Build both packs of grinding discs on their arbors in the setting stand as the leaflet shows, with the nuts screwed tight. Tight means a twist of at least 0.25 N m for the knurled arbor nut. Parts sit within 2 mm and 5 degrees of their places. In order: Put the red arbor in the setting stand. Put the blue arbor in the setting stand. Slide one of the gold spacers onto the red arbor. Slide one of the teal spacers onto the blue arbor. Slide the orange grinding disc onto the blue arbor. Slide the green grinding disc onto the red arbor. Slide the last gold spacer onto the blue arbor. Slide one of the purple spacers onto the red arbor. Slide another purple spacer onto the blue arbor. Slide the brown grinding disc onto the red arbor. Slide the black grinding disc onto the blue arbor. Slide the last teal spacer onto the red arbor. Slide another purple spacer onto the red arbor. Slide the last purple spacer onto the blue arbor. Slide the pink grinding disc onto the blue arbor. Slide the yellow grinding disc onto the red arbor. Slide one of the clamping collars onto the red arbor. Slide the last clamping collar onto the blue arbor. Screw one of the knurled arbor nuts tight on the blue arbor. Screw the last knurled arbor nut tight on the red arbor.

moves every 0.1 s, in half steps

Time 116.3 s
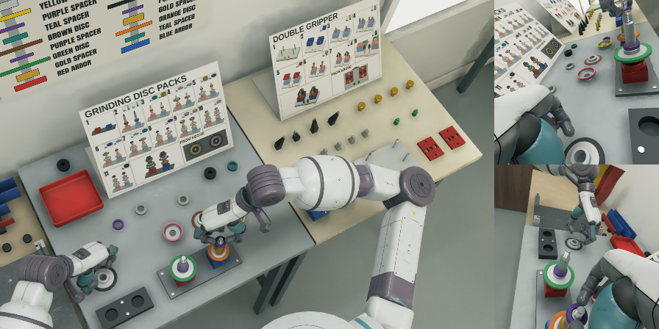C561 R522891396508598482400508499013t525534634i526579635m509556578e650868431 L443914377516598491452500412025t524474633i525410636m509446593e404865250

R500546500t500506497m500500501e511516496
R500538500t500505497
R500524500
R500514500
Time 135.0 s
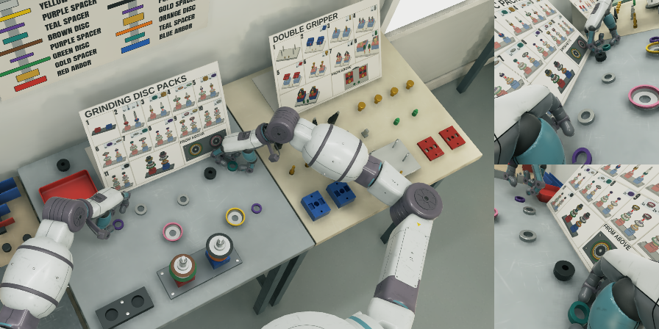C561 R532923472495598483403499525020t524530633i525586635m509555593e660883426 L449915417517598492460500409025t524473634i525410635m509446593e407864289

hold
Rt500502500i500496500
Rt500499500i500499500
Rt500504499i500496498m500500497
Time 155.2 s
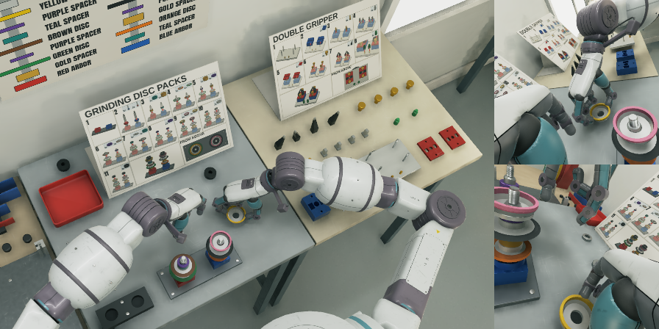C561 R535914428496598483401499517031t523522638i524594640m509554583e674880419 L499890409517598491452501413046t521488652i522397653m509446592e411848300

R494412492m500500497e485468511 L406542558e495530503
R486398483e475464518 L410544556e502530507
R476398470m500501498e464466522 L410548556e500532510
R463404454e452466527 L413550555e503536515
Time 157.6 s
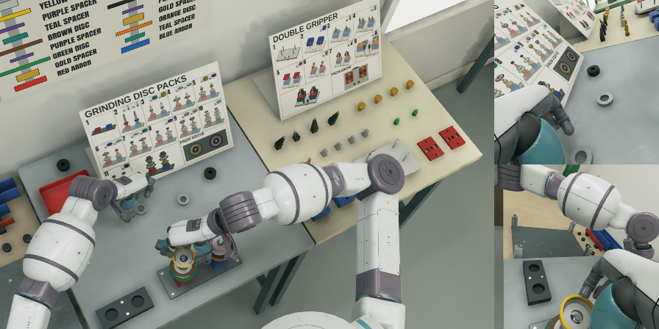C561 R499883381496598482401499517032t523523638i524594640m509556578e626862436 L464915431516598491451500413032t524477637i523405640m509446593e412864306

R500528503 L500502500t500499498i500501500
R500526500 L500516500t500497500i500504499m500500499
R500522500 L501532498t501499497i501502497m500500501
R500512500 L501538498t500498500i500503498m500500499
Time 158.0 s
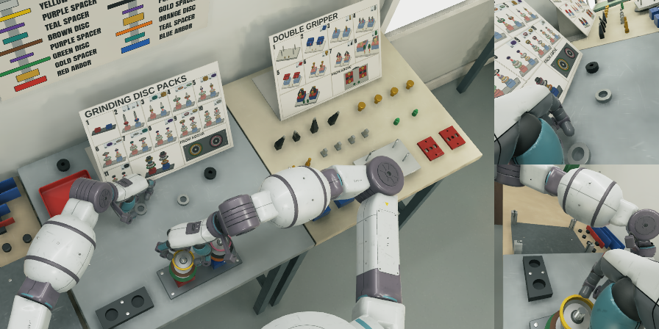C561 R499888381496598482401499517032t523523638i524594640m509556578e627865436 L464919430516598491451499413028t524475635i524409637m509446593e412866306

L500532500t501495500i501505498m500500496
L500522500t500501499i500499499m500499500
L500512500t500500499i500500499m500500501
Lt500503499i500497499m500500503
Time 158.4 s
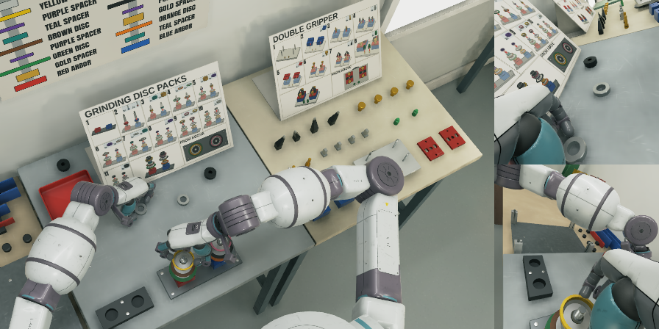C561 R499888381496598482401499517032t523523638i524594640m509556578e627865436 L464923430516598491451500413026t524474634i525410636m509446592e412868306

Lt500503499
hold
hold
Re503494500
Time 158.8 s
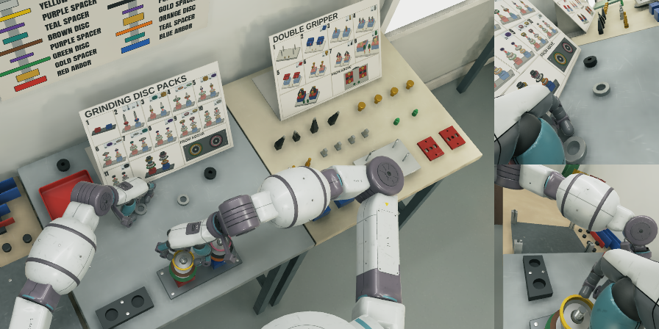C561 R499888381496598482401499517032t523523638i524594640m509556578e627865436 L464923430516598491451500413029t524476633i525409635m509446593e412868306

Re511472499 Lt500499500i500499500
Re515454497
Re519442495
Re518442494
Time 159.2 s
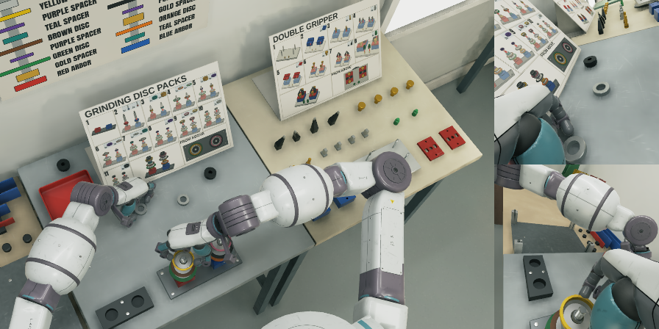C561 R499888381496598482401499517032t523523638i524594640m509556578e629857435 L464923430516598491451500413028t524475633i525408635m509446593e412868306

Re516444493 Li499499501
Re516446493
Re517442488
Re512446489
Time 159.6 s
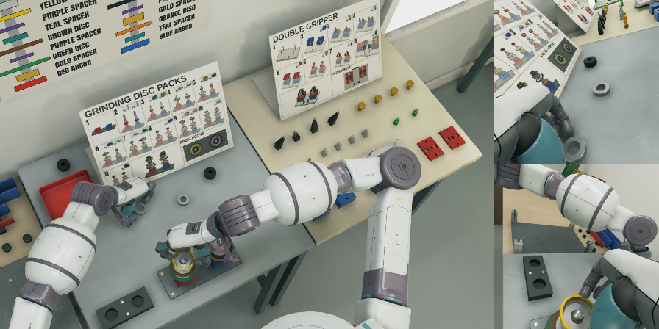C561 R499888381496598482401499516032t523523638i524594640m509556578e632847433 L464923430516598491451500413028t524475633i524408635m509446593e412868306

Re513432485
Re514436483
Re508464491
hold
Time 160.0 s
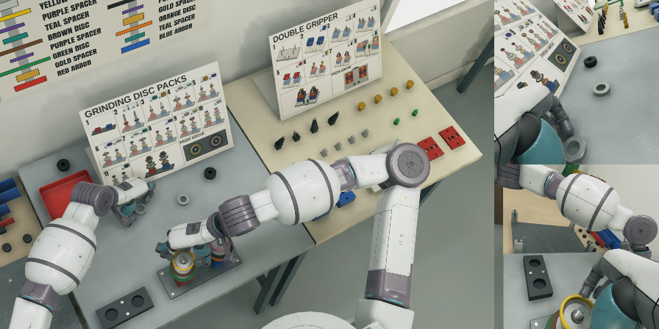C561 R499888381496598482401499516032t523523638i524594640m509556578e634836431 L464923430516598491451500413028t524475633i524408635m509446593e412868306

hold
hold
Rt501505499i501494498 L500502500500498500500t500497500i500503500
Rt500501500i500499500 L500500500t500495500i501505500
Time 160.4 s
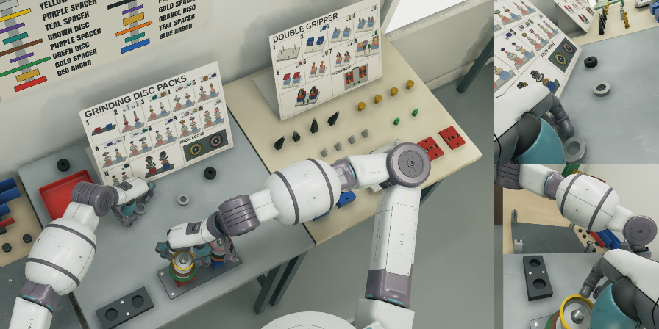C561 R499888381496598482401499516032t523523638i524594640m509556578e634835431 L464923430516598491452500412027t524475633i524408635m509446593e412868306

Rt500499501i500500501
Rt499500501i500500502 Lt500496500i501505500
Rt498499503i499500503 Li500505500
Rt498499504i499501504 Lt500498500i500505500
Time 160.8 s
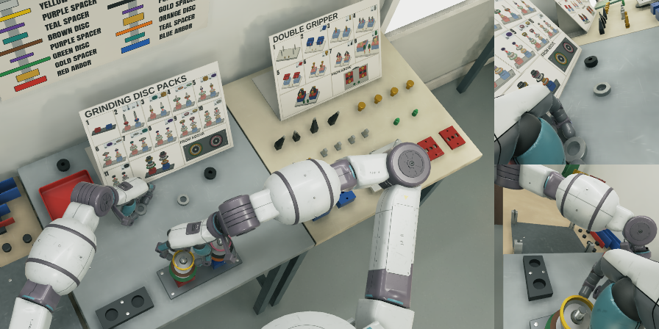C561 R499888381496598482401499516035t522520641i523596643m509556578e634835431 L464923430516598491452500412018t524469633i525416635m509446593e412868305

R500498500t497495509i499500507 Lt500498500i500505500
R500492500t499493511i498506511m500499506 Lt500500499i500502499
R500474500t501494508i499506508m500497509 Lt501495498i501506497m500500497
R503454503t502496503i500504503m500499510 Lt501489496i502511495m500501496
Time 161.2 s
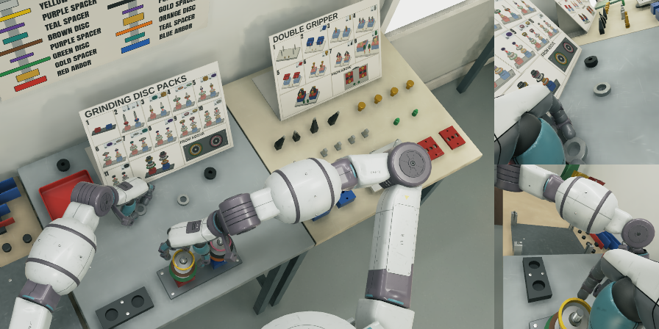C561 R499884381496598482401499516045t521513652i521602654m509554585e634834430 L464923430516598491452500412016t524469633i526418634m509446591e412868305

R514438511499498502500t501497501m500500507e525478489 L498496499t501488496i502511495
R529436524t501500500m500501505 L498490499t501487496i502513495m500500496
R554452547500496500500i500501500m500500504 L501478496500502500500t501487496m500500496
R571476568500494500500t500501500e584530486 L503468487m500500496
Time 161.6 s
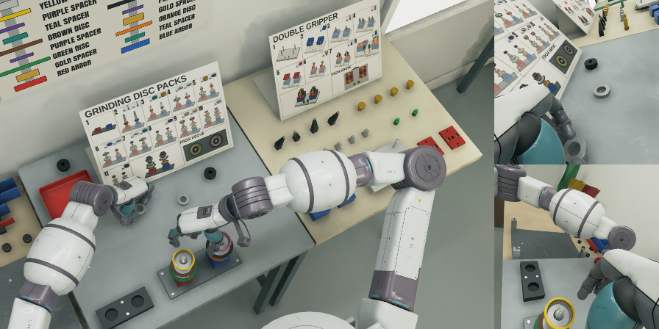C561 R506873388496598483401498514045t522513652i521603653m509554592e642832428 L464921429516598491451500413015t525467633i526418635m509446586e412868305

R570502588500492500500e584542486 L501452470m500500496e490472471
R558520597500492500500e569548489 L504440451
R538536599500492497500t499500500e545546496 L508430434m500500496
R518548601500494497500e520540501 L514432423
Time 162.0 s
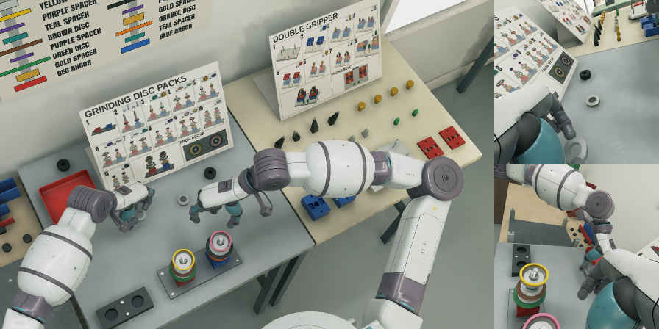C561 R517878408496598482400498509046t521513652i521603653m509554593e657842426 L465908419515598491452500413015t525467634i526418635m509446582e409862297

R496556600500494497500e495534509 L521430421m500499497
R478562596501494498500e476538517 L529434420
R460566589501494498500e454534522 L536434421
R447570581501494498500e444530524 L542438423m500499499
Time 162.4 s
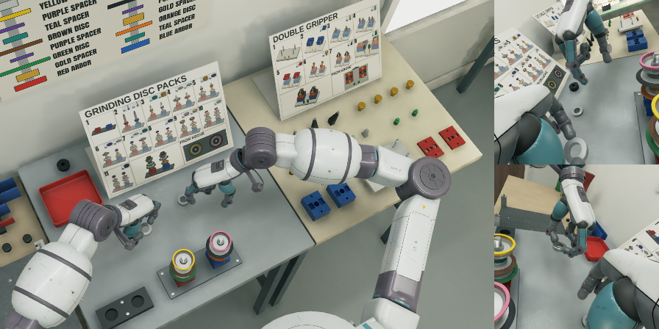C561 R512891428498598482400499504046t521513652i521603653m509554593e653849429 L472894402515598492452500412015t525467634i526418635m509445580e406855284

R439572569503494500500e434526524 L551438428
R433572559502494501500e430530523 L557440430
R438574547502496501500e432532519 L566444435
R448576535e443536516 L572452440
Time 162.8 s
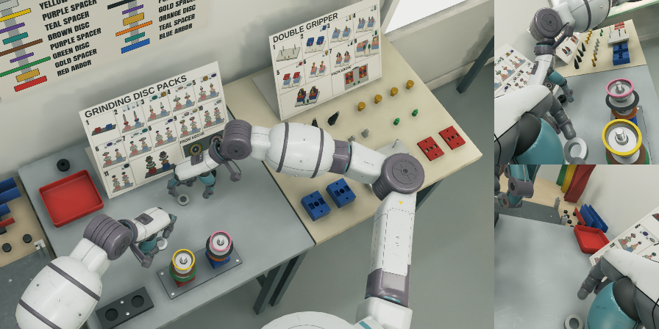C561 R499906439499598481400499500046t521513652i521603653m509554593e639856433 L484882388516598491452500412016t525467634i526418635m509444579e405850276

R466562519503498500500e464530509 L575464450
R482546509e481520505 L568478458
R493522502e497506500 L550496474
L530512486
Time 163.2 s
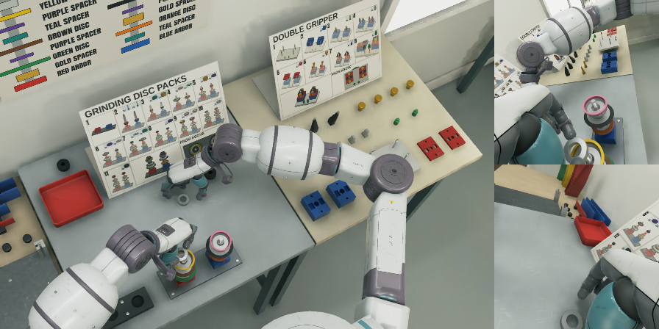C561 R496915441500598482400500499046t521513652i521603653m509554593e633860435 L496879381515598491451500413016t525467634i526418635m509444579e406846275

hold
L503506500
hold
hold
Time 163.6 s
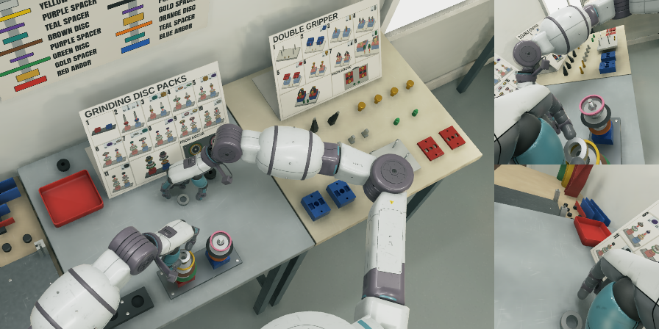C561 R496914441500598483400499500046t521513652i521603653m509554593e633860435 L497880381516598491451500413016t525467634i526418635m509444579e406846276

Rt501500499i500498497 L502508501
Rt501504494i501495491 L502518504
Rt502508486i502492486 L502524504
Rt502510483i501496492 L500524503
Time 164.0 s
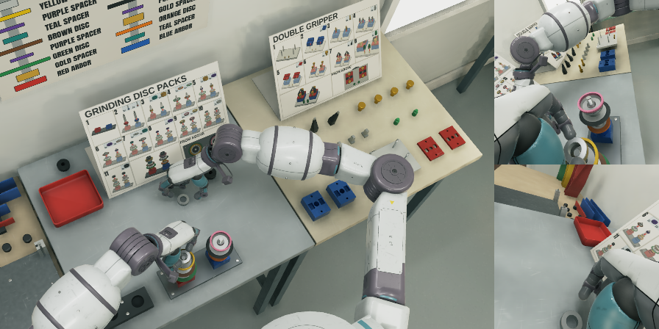C561 R496914441499598483400499500034t523520643i523595641m509554593e634860435 L498884381516598491451500413016t525467634i526418635m509444579e406847276

Rt501504490i501497492 L500518500
R500502500t500501497i500500499 L498510499
R500516500t501503500i501496499m500500498
R498532499t501500499i501499498m499500500
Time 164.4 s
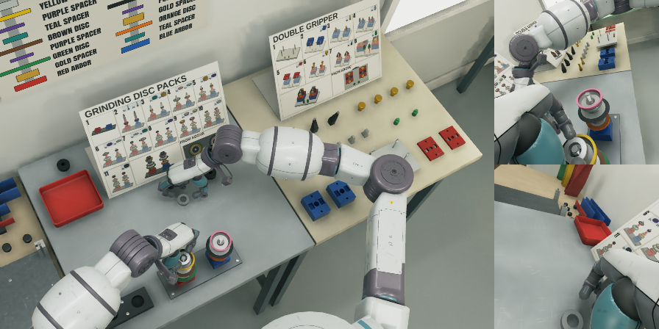C561 R496916441499598483400499500029t524524636i524593639m509554592e633861435 L498886381516598491451500413016t525467634i526418635m509444579e406849276

R501538498t500502501i500497499m499500500 L502500501
R500532500t500506499i501493498m500500497
R500522500t500500498i500500498m501500501
R500514500t500500499i500500499m501500501
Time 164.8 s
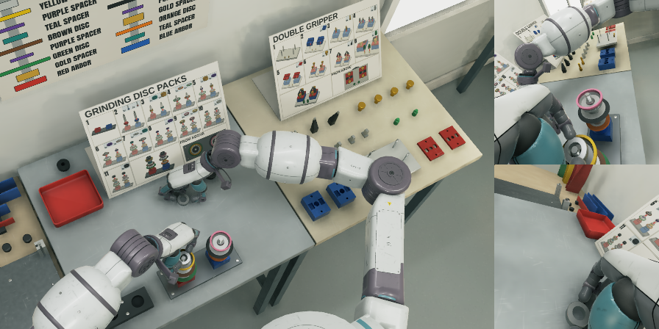C561 R496922441500598483400499500023t524527635i525588636m508554591e633864435 L498886382516598491451500413016t525467634i526418635m509444579e406849276

Rt500497498i500503499m500500502
Rt500497499i500502499
hold
hold
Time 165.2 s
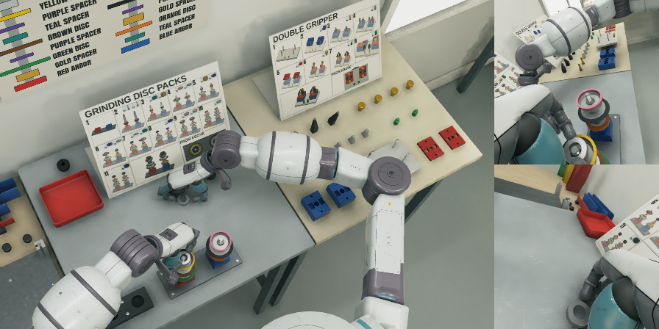C561 R496923441499598483400499500028t524524633i525592635m508554593e633865435 L498886381516598491451500413016t525467634i526418635m509444579e406849276

R500500500499498502500t500501500i500499500 Lt500490496i502510496
Rt500504500i500496500 Lt500497499i501504499
Lt500501500i500499500
Rt500504500i500496500
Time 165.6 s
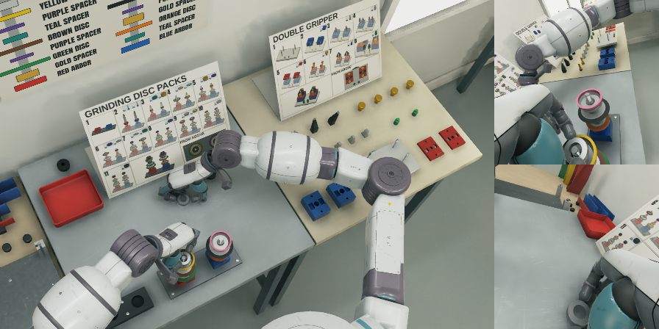C561 R496923441499598482400499499023t524527633i525588635m508554593e634865435 L498886381516598491451500413016t525468634i526418635m509444579e406849276

R498498499t500504500i500496500 Lt500502500
Ri500496500 Lt500502500i499497500m500500501
Rt500503500i500496500 L500498500t500505500i499494500m500501507
Rt500503500i500496500 L497494500t500507500i499491500m500500507
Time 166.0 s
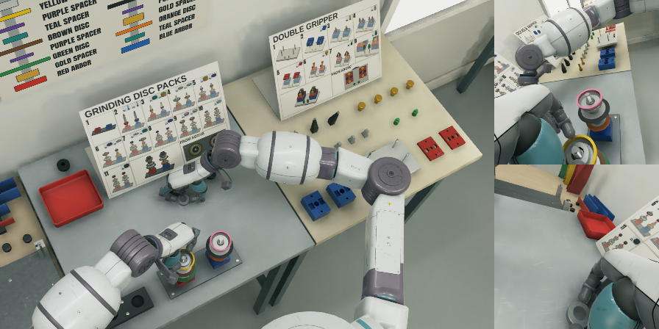C561 R495923441499598482400499499018t524531633i525584635m508554593e633865435 L498886381516598491451500413022t525472634i525413635m509445583e406849276

Rt500499500i500499500 L483486499502498501500m500500507
Rt501505498i501494498m500500497 L463480498m500500507
R500498500t501510496i502490495m500499496 L434484498500498503500m500501506e496498461
R500492500t501512496i502488495 L409492503502498504500m500501504
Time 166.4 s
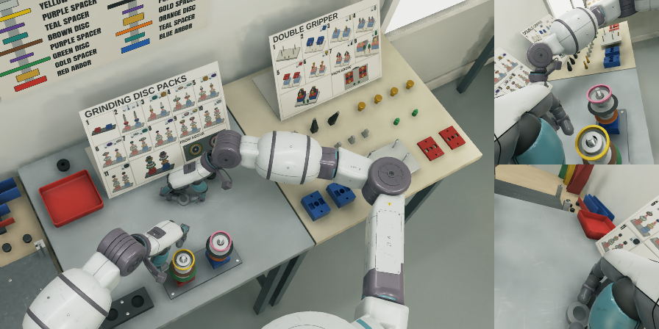C561 R496922441499598482400499499015t524532633i526582634m508554589e633865435 L488883381515599492452500412029t525476634i525408635m509446591e405849272

R503478497500502500500t501513496i502487496m500500496e503482500 L396500510502498504500m500500502
R506464489m500500496e510474498 L391506516
R515446476t501514495m500500496e519470495 L391510522500498503500
R523432459m500500496e526466493 L396512529502498504500
